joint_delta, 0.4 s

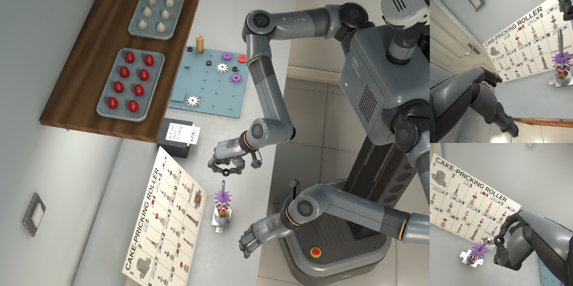R joints 91 30 -86 102 59 -91 127, 572 72 1078, 4 13 -99, 85 -53 -4, 8, tips 17 28 108, 25 62 109, 6 44 68, -13 41 60. L joints 22 93 -35 131 50 -54 61, 530 301 1049, 1 0 -100, -100 0 -1, 96, tips 17 13 122, 29 -106 123, 6 -107 125, -18 -107 121. Torso joints 736. Base. Camera 841 836 2437, -16 -53 -83, -96 28 1

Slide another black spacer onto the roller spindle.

R489469496452492523493497t501502499i500498499m500500501r500500500 L501500500501499499501500
